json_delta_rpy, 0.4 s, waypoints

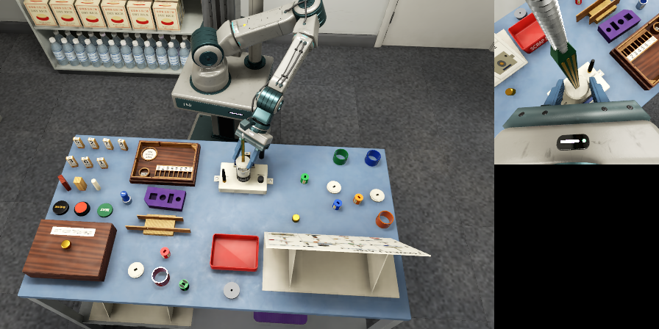R 426 222 134, 56 -26 -79, -41 -91 1, 49. Base. Camera 1119 402 1234, -52 -12 -84, -23 97 0

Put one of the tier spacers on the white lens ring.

{"arm": {"position": {"x": -0.5, "y": -0.2, "z": -22.0}, "grip": 0.35}}
